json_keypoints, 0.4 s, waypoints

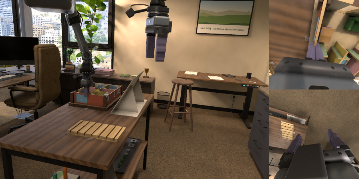R 367 -388 480, 0 0 -100, 0 -100 0, 94. L 149 461 97, 0 1 -100, 46 89 0, 5. Base. Camera 143 -1060 544, 23 94 -25, 97 -22 5
{"right": {"points": [366.8, -388.1, 600.2, 366.8, -331.1, 480.2, 366.8, -445.1, 480.2]}, "left": {"points": [149.2, 460.7, 216.7, 154.4, 472.7, 96.8, 142.8, 450.2, 96.7]}, "base": [0.0, 0.0, 0.000]}

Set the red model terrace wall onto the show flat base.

{"right": {"points": [366.7, -388.0, 600.0, 366.7, -331.0, 480.0, 366.7, -445.0, 480.0]}, "left": {"points": [149.0, 461.1, 211.7, 157.5, 479.4, 91.8, 139.5, 444.5, 91.6]}, "base": [0.1, 0.1, 0.000]}
